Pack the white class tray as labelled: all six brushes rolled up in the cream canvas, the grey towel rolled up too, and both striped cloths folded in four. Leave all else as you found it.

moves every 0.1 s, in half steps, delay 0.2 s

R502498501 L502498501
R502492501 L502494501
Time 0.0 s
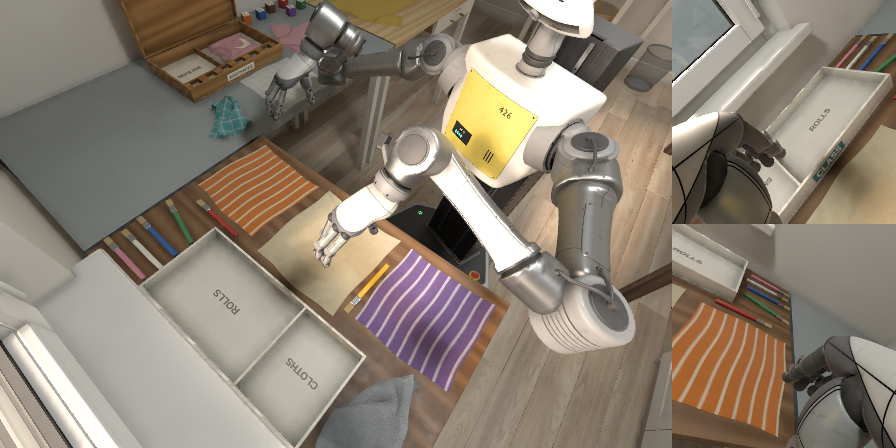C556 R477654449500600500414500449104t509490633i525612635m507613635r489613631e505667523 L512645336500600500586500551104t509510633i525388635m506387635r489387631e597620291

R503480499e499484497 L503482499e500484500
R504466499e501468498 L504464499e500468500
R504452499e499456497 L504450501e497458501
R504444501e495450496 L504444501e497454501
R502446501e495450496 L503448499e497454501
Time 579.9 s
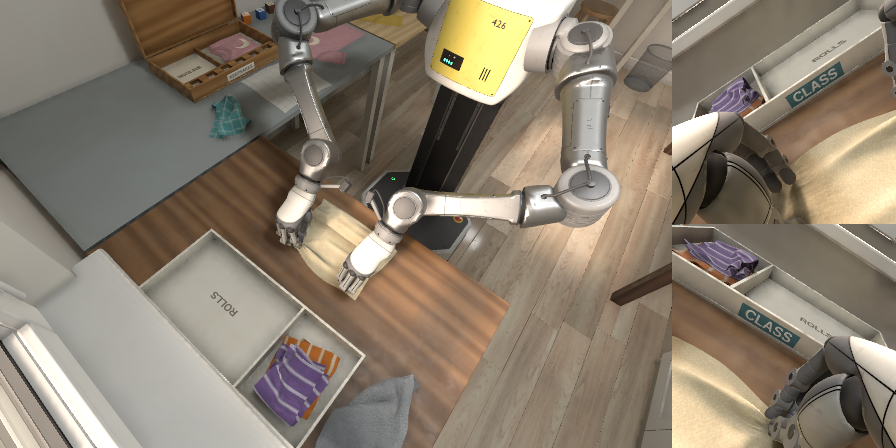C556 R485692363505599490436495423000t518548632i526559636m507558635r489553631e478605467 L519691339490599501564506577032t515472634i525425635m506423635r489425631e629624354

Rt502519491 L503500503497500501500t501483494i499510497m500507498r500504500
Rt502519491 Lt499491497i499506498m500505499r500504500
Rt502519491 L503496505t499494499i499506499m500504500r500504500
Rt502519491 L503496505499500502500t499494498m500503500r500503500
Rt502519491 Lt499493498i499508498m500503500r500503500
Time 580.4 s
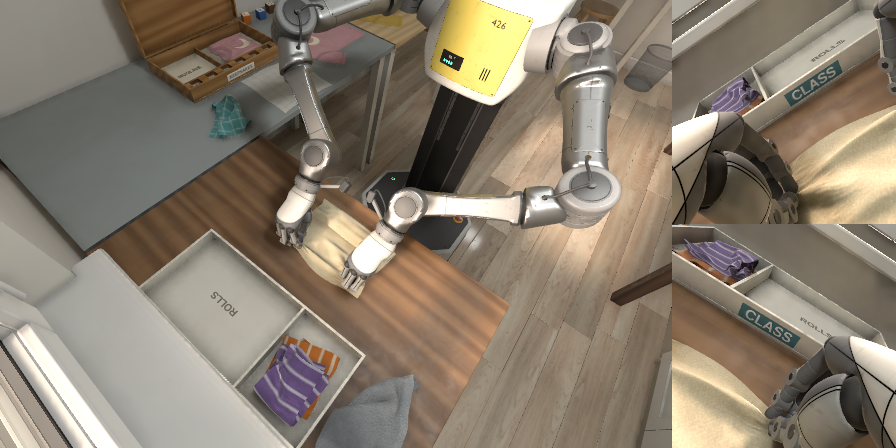C556 R485692363505599490436495423000t518548632i526559636m507558635r489553631e478605467 L520692340489599500564507577000t519452628i524438632m506433633r489432631e630625354

Rt502519491 L505498504t500491497i499509498m500504500r500504500
Rt502519491 L504498506t500491497i499509497
Rt502519491 Lt500490496i499511496m500503499r500503500
Rt502519491 L503498503497500501500t500491497i499510497m500503500r500503500
Rt502519491 L503498503t500491497
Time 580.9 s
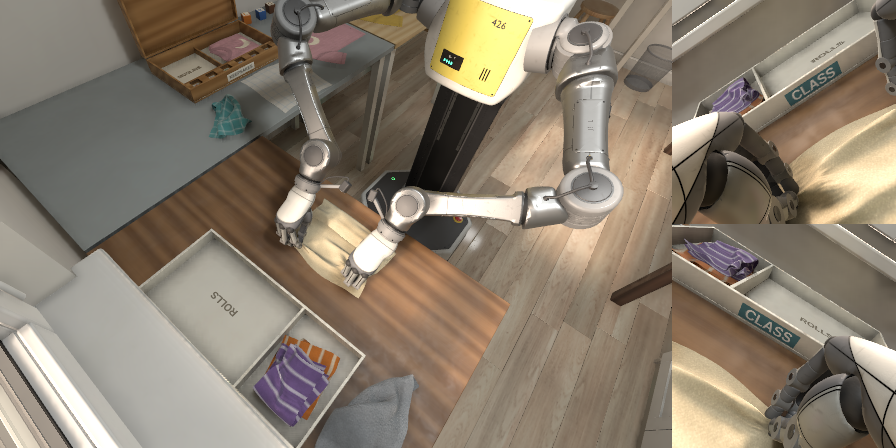C556 R485692363505599490436495423000t518548632i526559636m507558635r489553631e478605467 L520692341488599500564508577000t519449629i524440633m506438633r489437631e630626354

Rt502519491 L503498503t500491496i499511496m500502500r500502500
Rt502519491 L503498503t500490495i499513495m500503499r500503500
Rt502519491 Lt500490495
Rt502519491 Lt500490496
Rt502519491 Lt500490496
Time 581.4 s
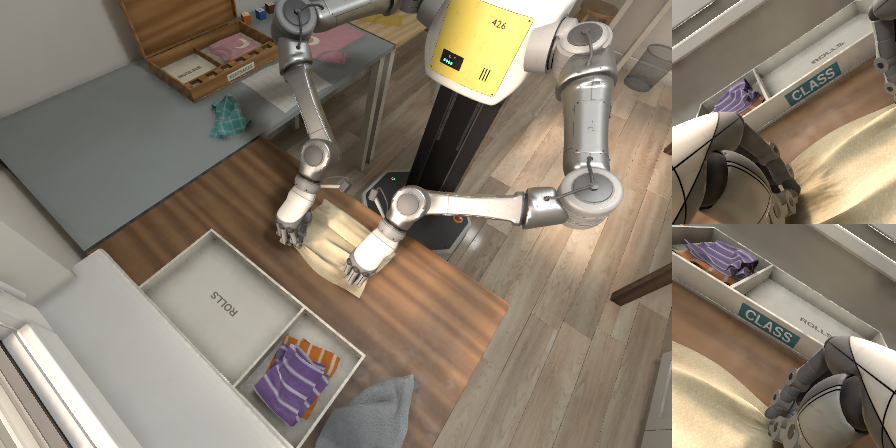C556 R485692363505599490436495423000t518548632i526559636m507558635r489553631e478605467 L521692341488599499564509577000t519448629i525440634m506442633r489442631e631626354

Rt502519491 Lt500489496
Rt502519491 Lt500489495i497513495m500502500r500501500
Rt502519491 Lt500489495
Rt502519491 Lt500489495r500501500
Rt502519491 Lt500488495i497514495m500502499r500501500
Rt502519491 Lt500488495
Rt502519491 Lt500488494m500503499r500501500
Rt502519491 Lt500487494i497515494r500501500
Rt502519491 Lt500487494
Rt502519491 Lt500487494r500501500
Rt502519491 Lt501487494m500502499
Rt502519491 Lt501487494
Rt502519491 Lt501487494
Rt502519491 Lt501487494
Rt502519491 Lt501487494
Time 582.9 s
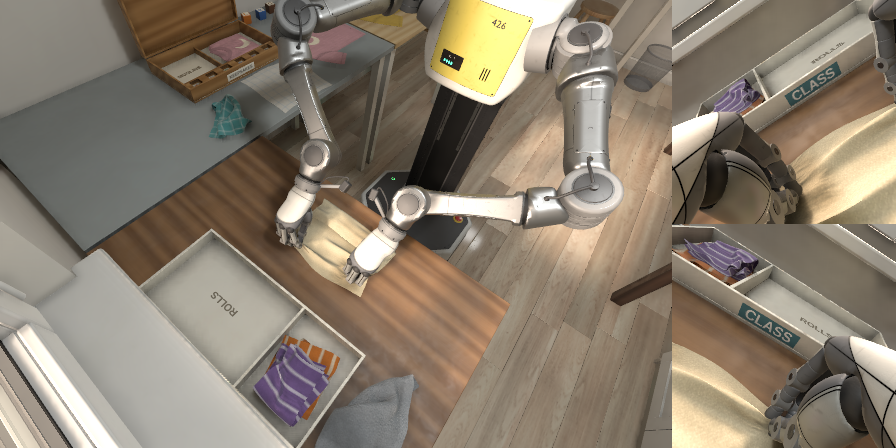C556 R485692363505599490436495423000t518548632i526559636m507558635r489553631e478605467 L521692341488599499564509577000t519448631i524440636m506444633r489446631e631626354

Rt502519491 Lt501487494
Rt502519491 Lt501487494i496515494
Rt502519491 Lt501487494
Rt502519491 Lt501487494
Rt502519491 Lt501486493
Rt502519491 Lt501486493i498516493
Rt502519491 L496498499t501486493
Rt502519491 L494498494t501486494
Rt502519491 L492498491t501487494m500502500
Rt502519491 L492498491t501487494i496515494r500501500
Rt502519491 L494498494t501486494
Rt502519491 L494498492t501486493i496516493m500502499
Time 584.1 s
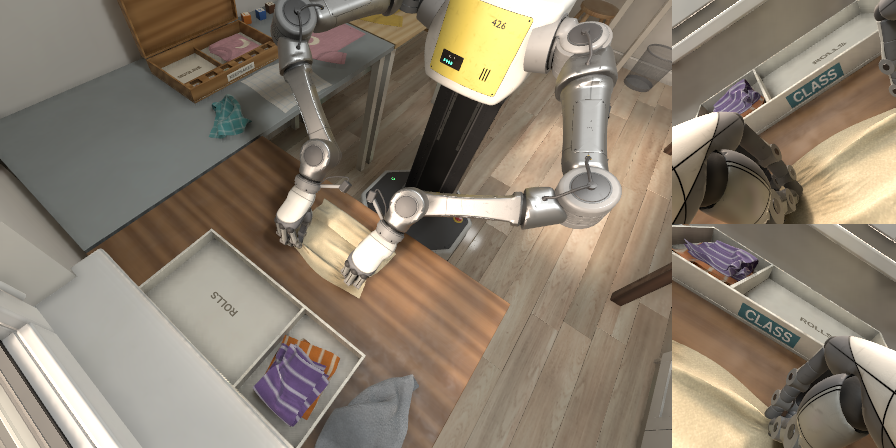C556 R485692363505599490436495423000t518548632i526559636m507558635r489553631e478605467 L519692339488599499564508577000t519448631i526441636m506445633r489446631e630626354

Rt502519491 L492498491t501486493r500501500
Rt502519491 L494498494t501486493
Rt502519491 L497498497t501486493
Rt502519491 Lt501486493
Rt502519491 Lt501486493
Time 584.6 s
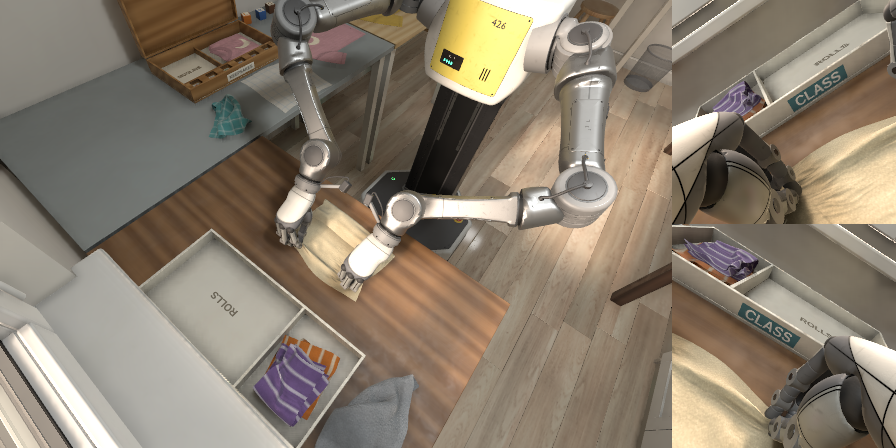C556 R485692363505599490436495423000t518548632i526559636m507558635r489553631e478605467 L517692337488599499564509577000t519448631i525441636m506446633r489447631e628626354

Rt502519491 Lt501486493
Rt502519491 Lt501486493
Rt502519491 Lt501486493
Rt502519491 L499490502499500496500t501486493
Rt502519491 L499482502498500493500t501486493
Rt502519491 L501484503497500495500t501486493
Rt502519491 Lt501486493
Rt502519491 L502496501t501486493
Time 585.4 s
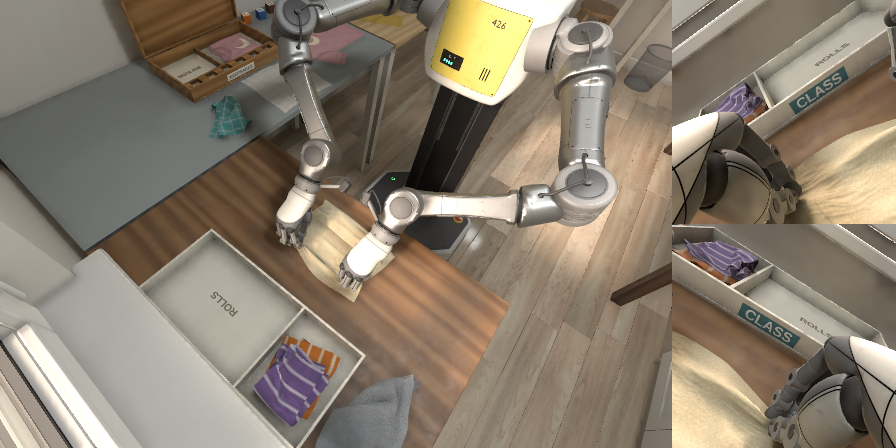C556 R484692363505599490436495423000t518548632i526559636m507558635r489553631e478605467 L517690337491600498564507577000t519447631i525440636m506446633r489447631e627624354

Rt502519491 Lt501486493
Rt502519491 Lt501486493
Rt502519491 L504498499t501486493
Rt502519491 L508498496t501486493
Rt502519491 Lt501486493
Rt502519491 Lt501486493
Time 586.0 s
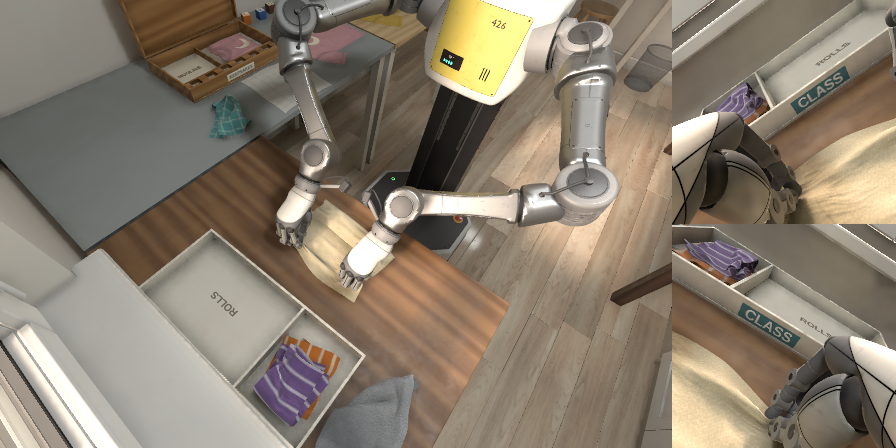C556 R485692363505599490436495423000t518548632i526559636m507558635r489553631e478605467 L518690336491600498564507577000t519447631i525440636m506446633r489447631e627623354

Rt502519491 Lt501486493
Rt502519491 Lt501486493
Rt502519491 Lt501486493
Rt502519491 Lt501486494i497516494
Rt502519491 Lt499498498i498507497m500493501r500492501
Rt502519491 Lt495520503i501486501m500482503r500478502
Rt502519491 Lt495530504i501474501m501470504r500467501
Rt502519491 Lt494532503i500481500m500477502r500477499
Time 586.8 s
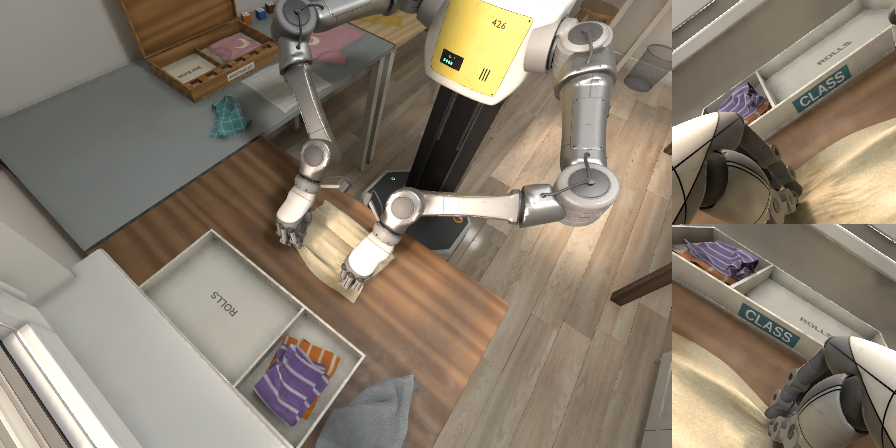C556 R485692363505599490436495423000t518548632i526559636m507558635r489553631e478605467 L518690336491600498564507577000t518452631i525439636m506439634r489438632e627623354

Rt502519491 Li499487499m500487500
Rt502519491 Lr500497499
Rt502519491
Rt502519491
Rt502519491
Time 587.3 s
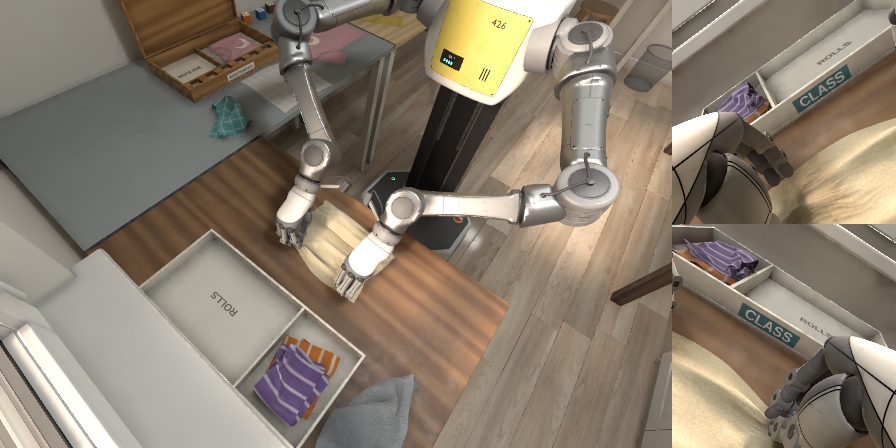C556 R485692363505599490436495423000t518548632i526559636m507558635r489553631e478605467 L518690336491600498564507577053t513484634i525415636m507415636r489414631e627623354

Rt502519491
Rt502519491
Rt502519491
Rt502519491
Rt502519491
Rt502519491
Rt502519491
Rt502519491
Rt502519491 L501498503499498496500
Rt502519491 L503500503501498492500
Rt502519491 L503500505501500490500
Rt502519491 L503500505501500492500e480486502
Rt502519491 L501498504500500494500
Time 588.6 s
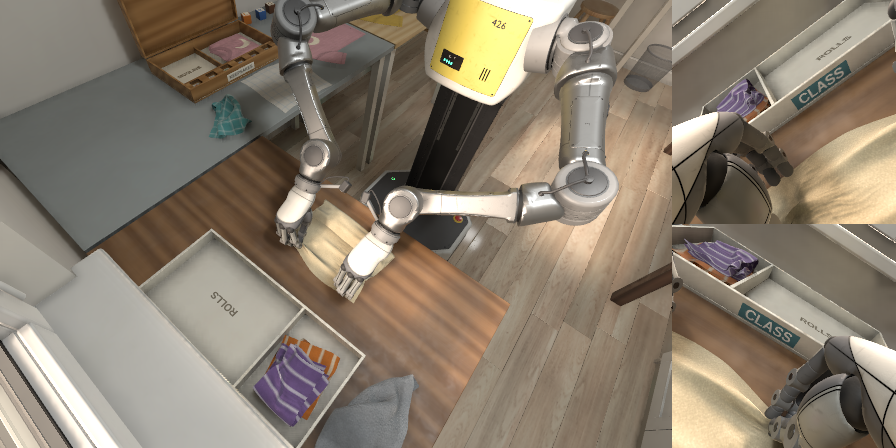C556 R485692363505599490436495423000t518548632i526559636m507558635r489553631e478605467 L518690336496600498564504577053t513484634i525415636m507415636r489414631e625622354

Rt502519491
Rt502519491
Rt502519491
Rt502519491
Rt502519491
Rt502519491
Rt502519491 L502502501
Rt502519491 L500504500
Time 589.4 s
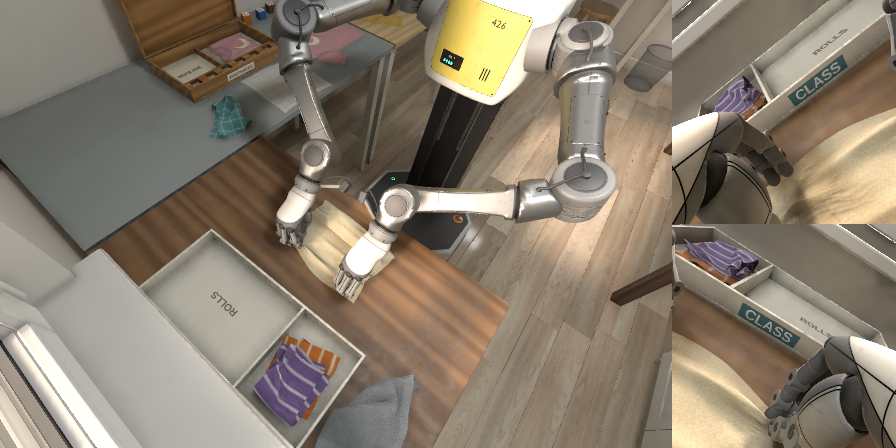C556 R485692363505599490436495423000t518548632i526559636m507558635r489553631e478605467 L518690337499600498564502577053t513484634i525415636m507415636r489414631e624620354

Rt502519491 L500506500
Rt502519491 L498508499
Rt502519491
Rt502519491 L502502501
Rt502519491
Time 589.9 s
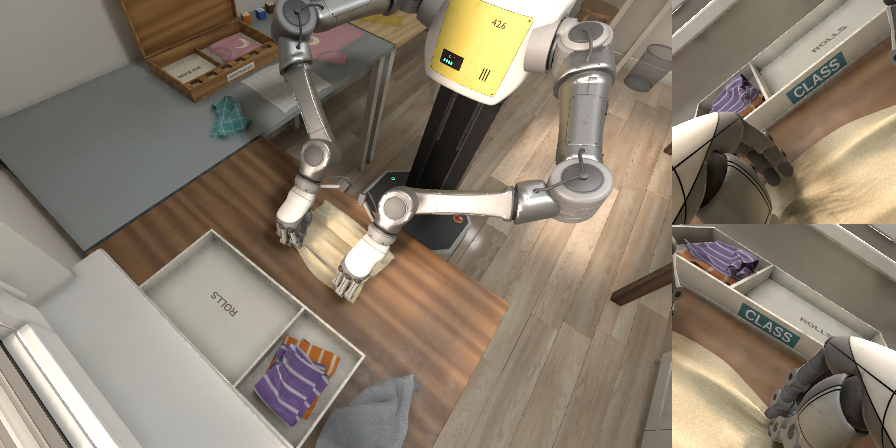C556 R485692363504599490436495423000t518548632i526559636m507558635r489553631e478605467 L518692336499600499564502577053t513484634i525415636m507415636r489414631e623621355

Rt502519491
Rt502519491
Rt502519491 Lt500497500i500502500m500501500r500501500
Rt502519491 Lm500502500r500502500
Rt502519491 L503502503r500501500
Rt502519491 Lt501495500i500504500m500504500r500504500
Rt502519491 L503502503t501493499i499505499m500502499r500507500
Rt502519491 L505502504499500502500t501484498i499510498m500504499r500507500
Rt502519491 L505502504t502477495i499513497m500506498r500506500
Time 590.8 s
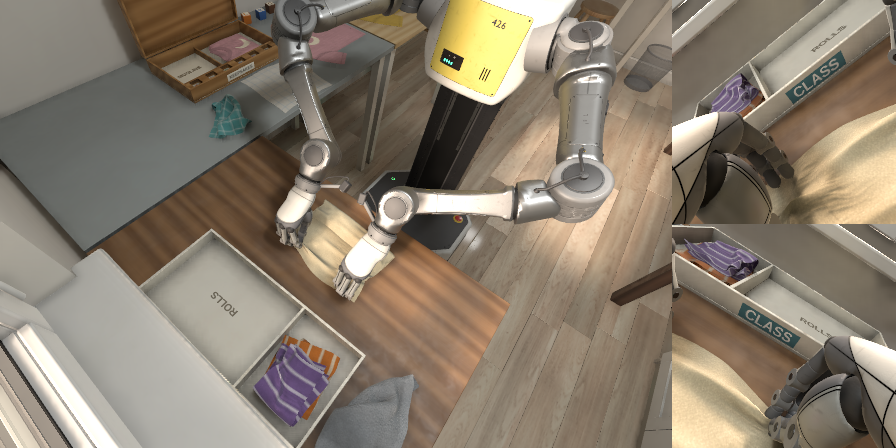C556 R485692363504599490436495423000t518548632i526559636m507558635r489553631e478605467 L518692337499600499564502577047t513482634i525419636m507419635r489419631e623621355

Rt502519491 L503500503t501480496i499511498m500507499r500504500
Rt502519491 L503500505t500486497i500508499m500507499r500505500
Rt502519491 Lt499493498i500506499m500506499r500505500
Rt502519491 L504496506t499495499i500505499m500505500r500506500
Rt502519491 Lt498499500i500503500m500504500r500505500
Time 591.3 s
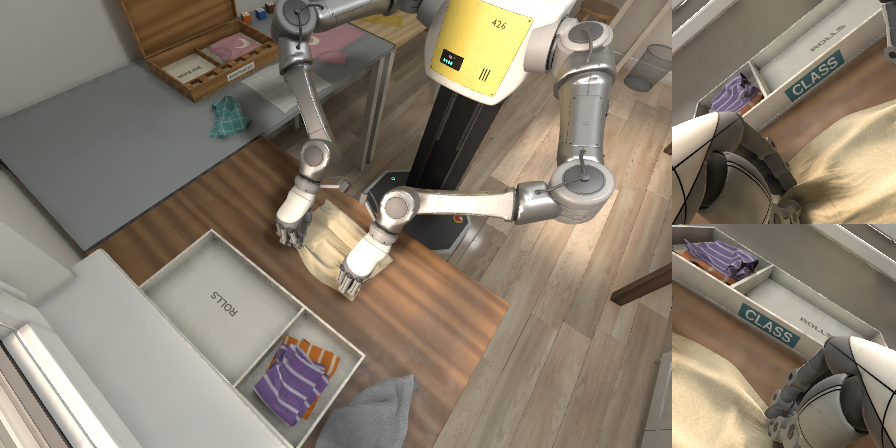C556 R485692363505599490436495423000t518548632i526559636m507558635r489553631e478605467 L519692337498600498564502577009t518457630i524435633m507428633r489428631e624622354

Rt502519491 Lt497516505i501490503m500497502r500501500
Rt502519491 Lr500495500
Rt502519491
Rt502519491 Lt499506501
Rt502519491 Lt499505501
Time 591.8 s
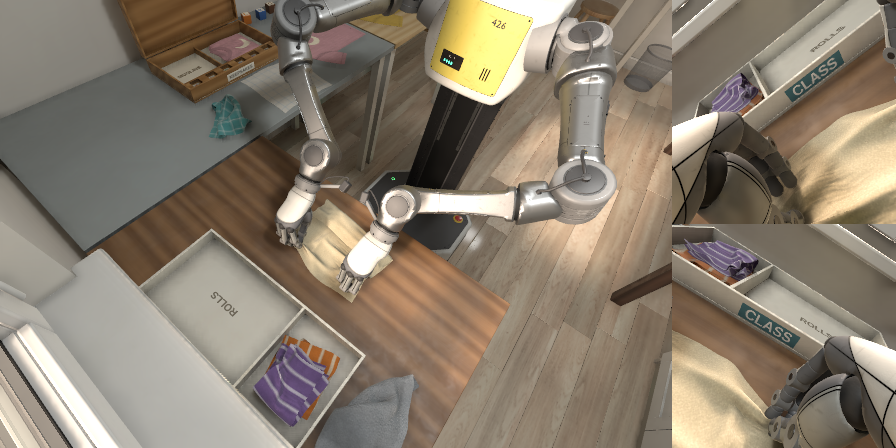C556 R485692363505599490436495423000t518548632i526559636m507558635r489553631e478605467 L519692338498600498564502577025t515468634i525427635m507427635r489427632e625622354

Rt502519491 Lt499505501
Rt502519491 Lt499505501
Rt502519491 Lt499505501
Rt502519491 L501502503
Rt502519491 L501502503497500503500t499505501
Rt502519491 L501504503492500506500
Rt502519491 L503506503492500506500
Rt502519491
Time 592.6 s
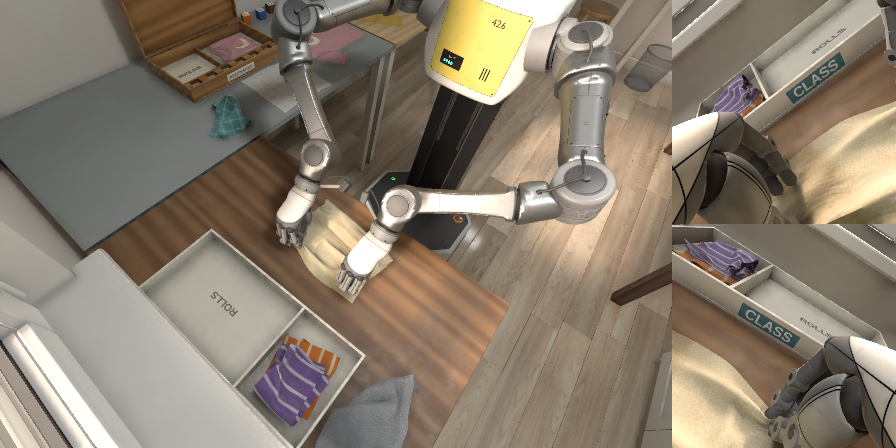C556 R485692363505599490436495423000t518548632i526559636m507558635r489553631e478605467 L519691337496600496564506577030t515472634i525427635m507427635r489426632e625623354

Rt502519491 L502508501
Rt502519491
Rt502519491 Lt500502500r500501500
Rt502519491 Lt500499500r500503500
Rt502519491 Lt501492498i500503499m500502499r500506500
Rt502519491 L503508503497500501500t501486497i499507498m500504499
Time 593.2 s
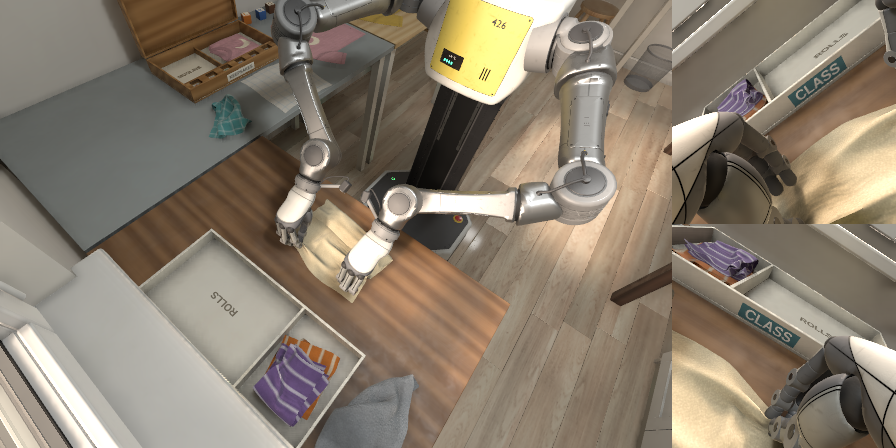C556 R485692363505599490436495423000t518548632i526559636m507558635r489553631e478605467 L519691337495600495564507577030t515473634i525427635m507427635r489427632e626623354

Rt502519491 Lt502478494i499511497m500506498
Rt502519491 Lt501483495i499508498
Rt502519491 L501502503497500501500t501485495i499508498m500505499r500501500
Rt502519491 Lt500491497i499506499m500504500r500502500
Rt502519491 L503498503497500501500t499492498i500507499m500504500r500503500
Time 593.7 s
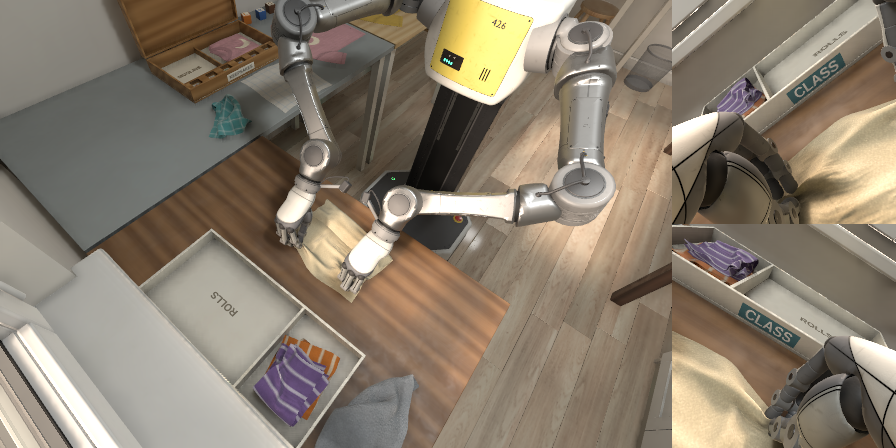C556 R485692363505599490436495423000t518548632i526559636m507558635r489553631e478605467 L519692337495600494564508577001t519452629i524437632m507433633r489432632e626624355

Rt502519491 Lt499492497i500508498m499504500r500504500
Rt502519491 Lt499492497i499509497m499504499r500504500
Rt502519491 Lt499495499i499507498m500503500r500504500
Rt502519491 Lt498500501i499505499m500500501
Rt502519491 Lt498504502i500503500r500502500
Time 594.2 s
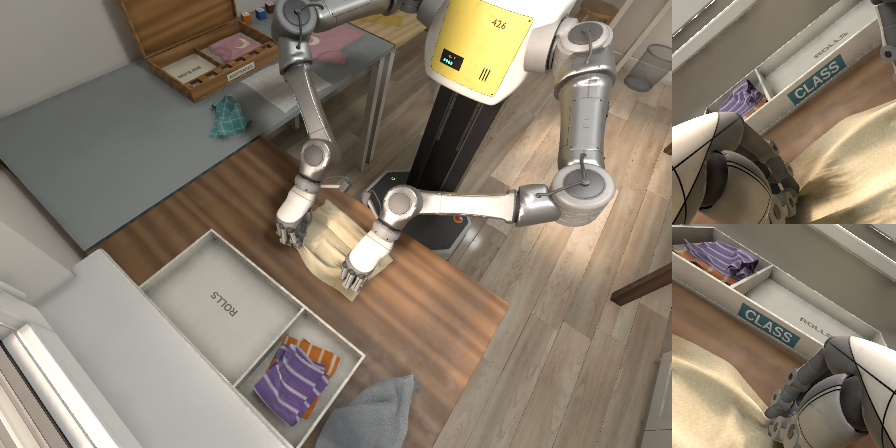C556 R485692363505599490436495423000t518548632i526559636m507558635r489553631e478605467 L519692338494600492564510577000t519448628i524439633m506440633r489437632e626625354

Rt502519491 Lt499496499i499508498m500502500r500502500
Rt502519491 Lt500489495i499510496m500504498r500502500
Rt502519491 Lt500487495i498511496r500502500
Rt502519491 Lt500488495m500503499
Rt502519491 Lt500488495i498511496
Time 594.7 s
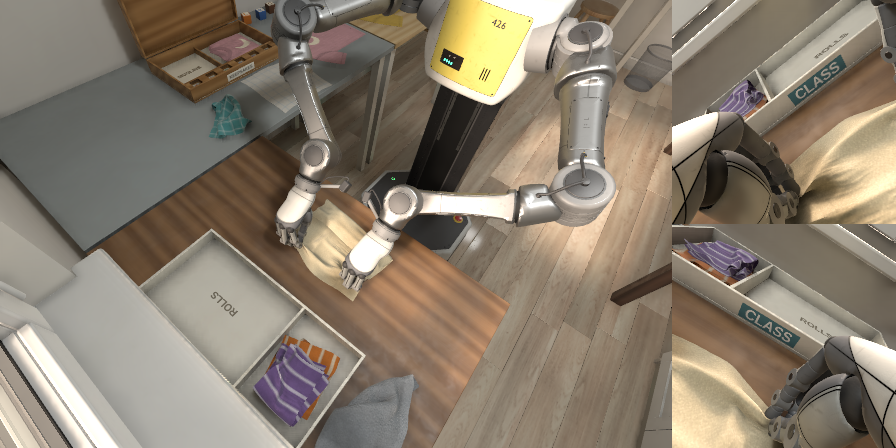C556 R485692363505599490436495423000t518548632i526559636m507558635r489553631e478605467 L519692338494600492564510577000t519449630i524440634m506442632r489441632e626624354

Rt502519491 Lt500488495m500502500r500501500
Rt502519491 Lt500488494i499512495
Rt502519491 L502496501502500501500t500488494i498513495m500502499r500502500
Rt502519491 L501490503503500499500t500488494i498513495
Rt502519491 L501484503t500488495m500502499
Rt502519491 L501480503503500497500t500488495
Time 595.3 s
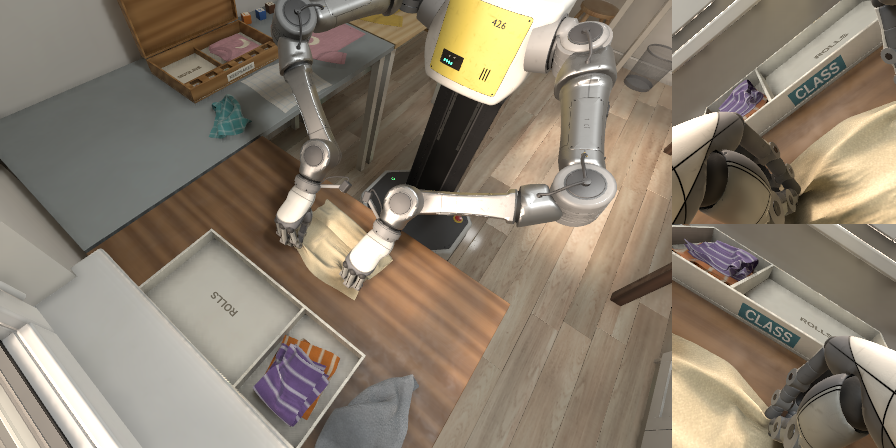C556 R485692363505599490436495423000t518548632i526559636m507558635r489553631e478605467 L520691338494600493564509577000t519447630i525439635m506444633r489444632e627624354

Rt502519491 L501482503t500488495
Rt502519491 L501482503503500497500t500488495m500503500
Rt502519491 L502488501t498509504i500502500m500499502r500504500
Rt502519491 L502492501t499507504i500504500m500501502r500505500
Rt502519491 L501496503r500500499
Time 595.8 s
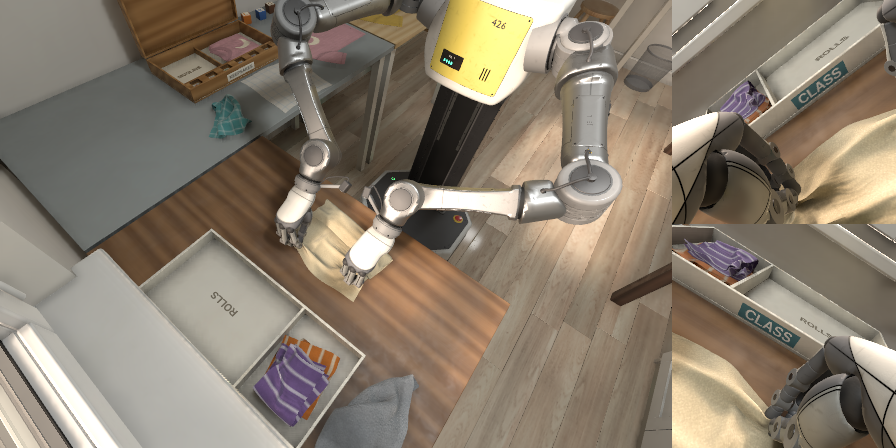C556 R485692363505599490436495423000t518548632i526559636m507558635r489553631e478605467 L520687338497600496564505577000t519449631i525439635m506444634r489445632e626621354

Rt502519491 Li500505500
Rt502519491 Lt501492497i499506498m500502499r500497500
Rt502519491 Lt502482493i497511496m500505498
Rt502519491 Lt502482493
R501496503t502519491 L501496503t501492497i499505498m500502499
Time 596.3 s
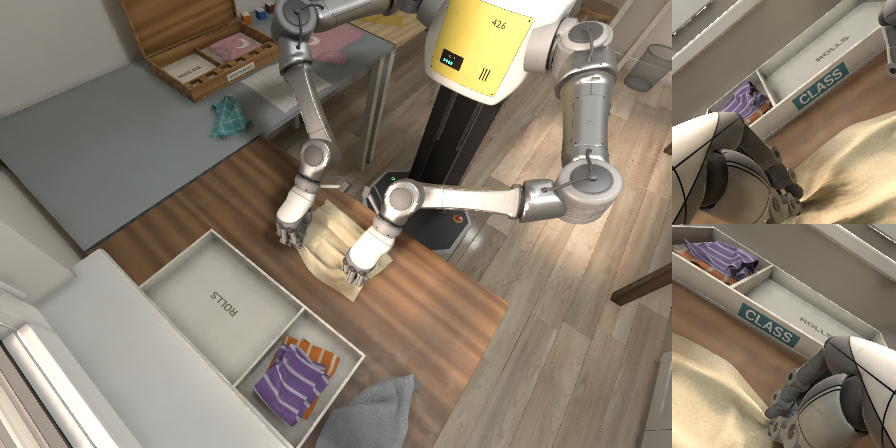C556 R485692363505599490436495423000t518548632i526559636m507558635r489553631e478605467 L520687338497600496564505577000t518452634i525443635m506445635r489445631e626620354

R503486505t502519491 L504486506t500499500i500503499m500499500
R506474506t502519491 L509476511501500503500i500502499m500501500
R508472509498500499500t502519491 L510472514503500503500t500499499m500501500
R508474509t502519491 L512476514503500503500
R508478509499500497500t502519491 L510482514
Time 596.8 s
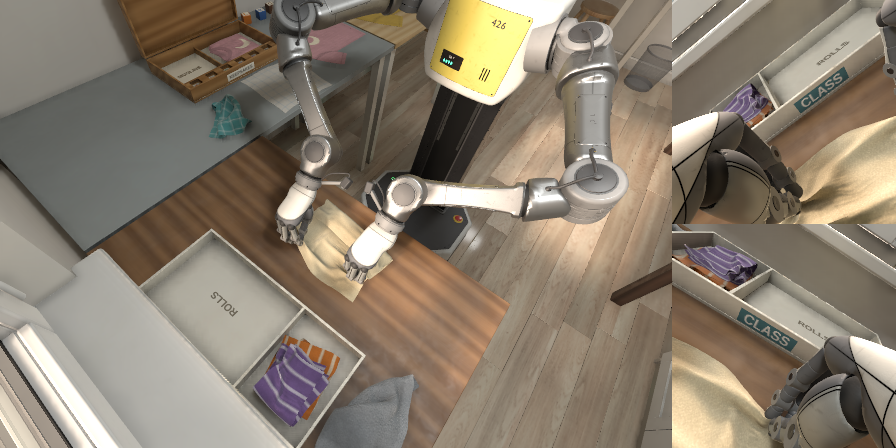C556 R486688364505599489436494423000t518548632i526559636m507558635r489553631e477603469 L521683340495600497564505577000t518453634i525442636m506445635r489445631e628619353

R509482511t502519491 L510488514501500503500
R510484514t502519491 L512492514503500503500
R512486514499500497500t502519491 L515496518i499503499
R514488515t502519491 L515496519501500503500t501497499
R515490518499500497500t502519491e496496507 L515496519501500503500t500496500
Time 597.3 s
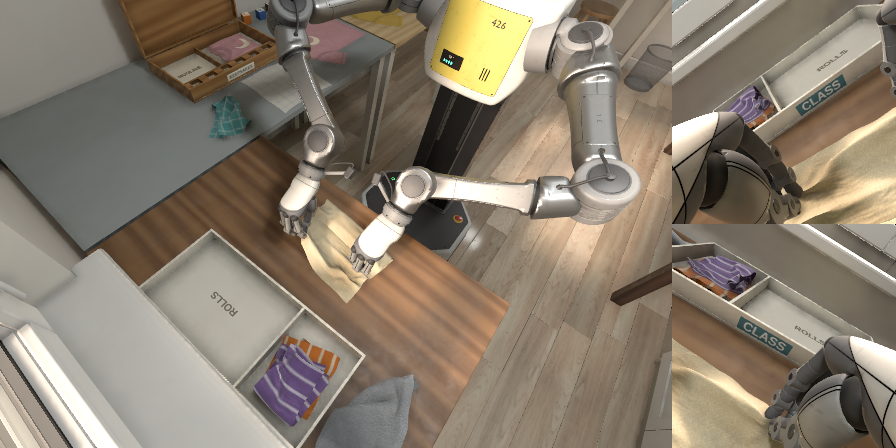C556 R488683366506599488436495423000t518548632i526559636m507558635r489553631e475600472 L524681344493600499564505577000t518454633i525442636m506445635r489445631e632618352

R515490519497500497500t502519491e493496510 L515498519
R513494517t502519491e495502509 L513498517502500501500
R512498514499500497500t502519491e496506505 L512502514503500503500t501498499
R510500514499500497500t502519491e495504503 L512506514
R510502514499498497500t502519491 L512510514
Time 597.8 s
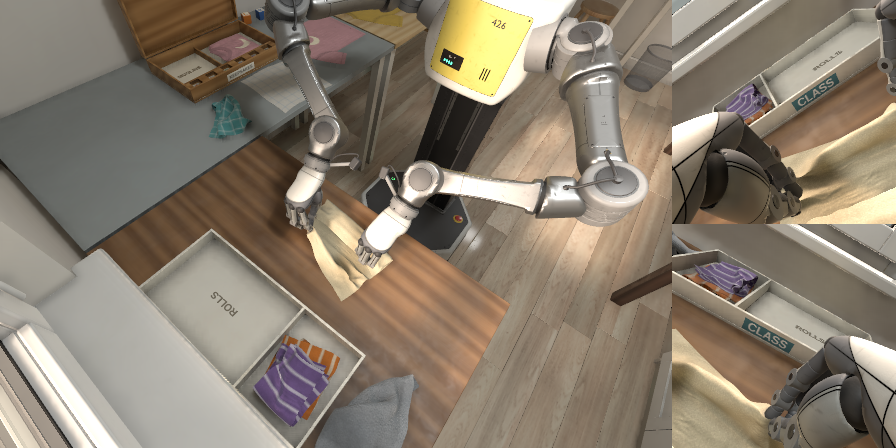C556 R492682370509599486436495423000t518548632i526559636m507558635r489553631e473599475 L527681348491600500563506577000t518453634i525442636m506445635r489445631e636619351

R507502511t502519491 L511512512502500501500t501497499
R504502508t502519491
Rt502519491
Rt502519491
Rt502519491
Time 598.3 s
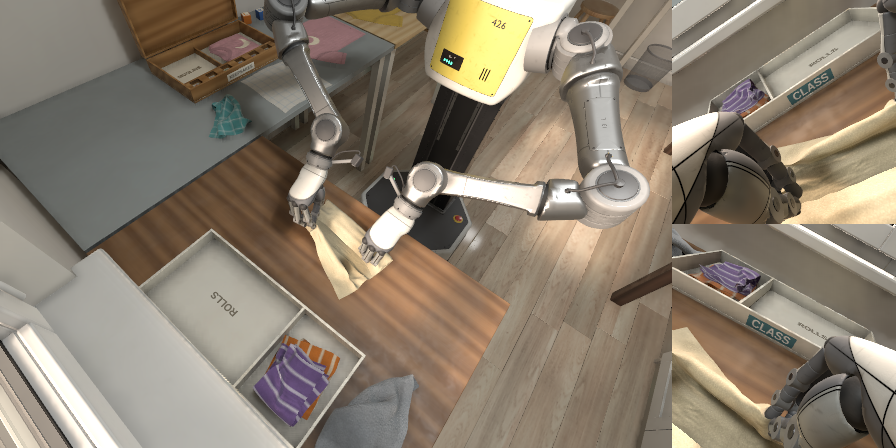C556 R493683372510598486437495423000t518548632i526559636m507558635r489553631e473600477 L529683350490599502563505577000t518453634i525442636m506445635r489445631e638621351

R503496503t502519491 L500494500500502500500
R506488506t502519491 L501482496503504499500t500500499i500501500m500499500r500498500e499478496
R509480511497500501500t502519491 L501468490506504496500t500502500i500500499m500498500
R510478514t502519491 L500464485506506494500t499507500i500496500m500494500r500494500
R512480514497500501500t502519491 L497466484506508494500t499504501i500499500m500496500r500497500
R512484514497500503500t502519491 L497474482506508494500t499505500i500496500m500495500r500495500
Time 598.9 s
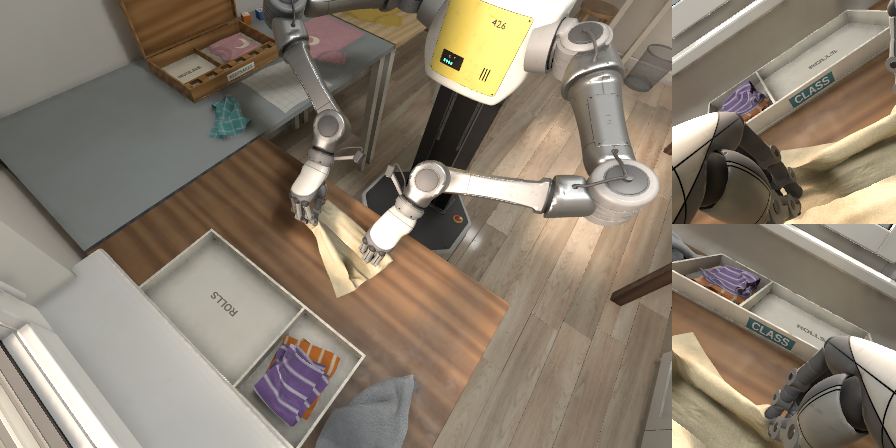C556 R495679374509598484437494423000t518548632i526559636m507558635r489553631e472598478 L529678348493600505566501575000t518456634i525441635m506443635r489442631e638615350

R514486515497500503500t502519491 L498478480506510494500i500498500r500498500
R513490517497500503500t502519491 L498484480507512492500t499505500i500495500m500495500r500495500
R515492519495500503500t502519491 L495484477507512492500t500502500i500498500m500498500r500498500
R514494521494500504500t502519491 L493486475508512494500t499504500i500496500m500496500r500496500
R516494522494500504500t502519491e496504507 L494488473507514492500t500502500i500498500m500498500r500498500
